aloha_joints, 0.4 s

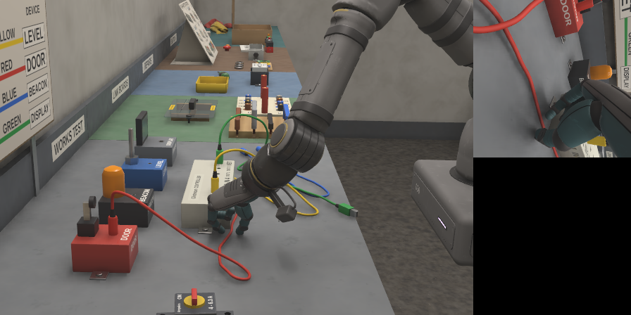R joints -2 42 25 109 86 -51 -88, 509 69 872, -4 -47 -88, 100 -9 0, 9, tips 12 24 104, 13 54 105, 6 37 62. Torso joints 588. Base. Camera 474 1023 1290, 3 -96 -29, -100 -3 1
[-0.039, 0.741, 0.429, 1.902, 1.501, -0.894, -1.543, 0.11, 0.012, 0.024, 0.104, 0.013, 0.054, 0.105, 0.006, 0.037, 0.062, 0.588, 0.000, 0.000, 0.000]

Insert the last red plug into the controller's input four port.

[-0.038, 0.743, 0.428, 1.903, 1.498, -0.892, -1.541, 0.00, 0.013, 0.032, 0.104, 0.014, 0.048, 0.105, 0.006, 0.037, 0.062, 0.588, 0.000, 0.000, 0.000]
